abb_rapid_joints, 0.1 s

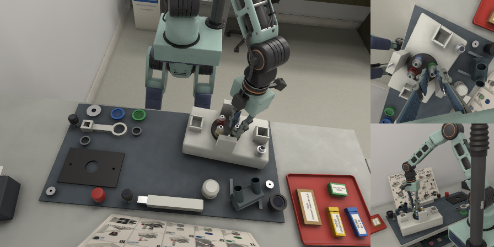R joints -11 24 21 108 -10 51 -92, 434 217 153, 0 0 -100, 78 63 0, 23. Torso joints 356. Base. Camera 862 56 767, -56 -1 -83, -9 99 5
MoveAbsJ [-11.1,23.6,20.8,107.5,-10.5,50.8,-91.9], vmax, fine, tool0;
g_MoveTo 23.1;
Set_torso [356.2];
Set_base [0.0,0.0,0.0];

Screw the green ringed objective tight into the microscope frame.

MoveAbsJ [-11.0,24.2,20.9,107.4,-10.5,50.7,-92.4], vmax, fine, tool0;
g_MoveTo 18.4;
